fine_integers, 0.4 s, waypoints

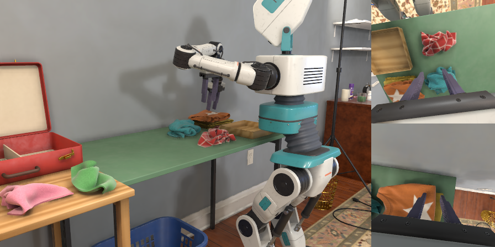R 661 -135 98, 23 0 -97, 1 -100 0, 45. L 407 154 202, 14 0 -99, -1 100 0, 60. Base. Camera -746 1353 421, 73 -66 -20, -67 -74 0
66065,-13550,9752,31172,206,3661,4549,40746,15382,20228,-135,29982,-44,6046,0,0,0

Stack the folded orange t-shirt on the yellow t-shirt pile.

66578,-13784,7444,31170,210,3710,4549,40747,15376,20227,-133,29985,-46,6046,11,0,-1
